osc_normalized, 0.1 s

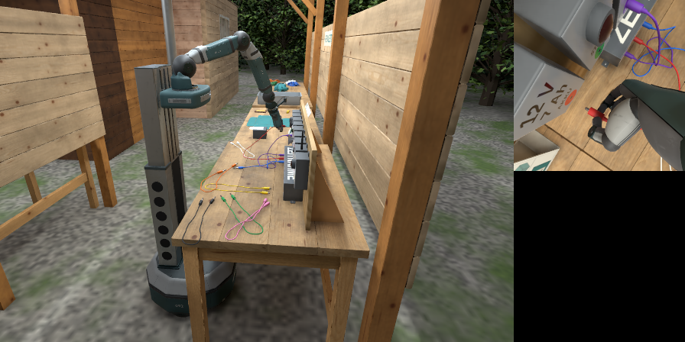R 549 393 1009, 32 75 -58, 6 -62 -78, 2, tips 18 35 106, 18 59 108, 6 45 63. Base. Camera 552 -1512 1509, -8 92 -39, 100 9 1

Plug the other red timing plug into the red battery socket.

[0.036, 0.000, -0.008, -0.020, 0.019, 0.000, 1.00, 0.000, 0.000, 0.000, 0.000, 0.000, 0.000, 0.000, 0.000, 0.000, 0.000, 0.000, 0.000]
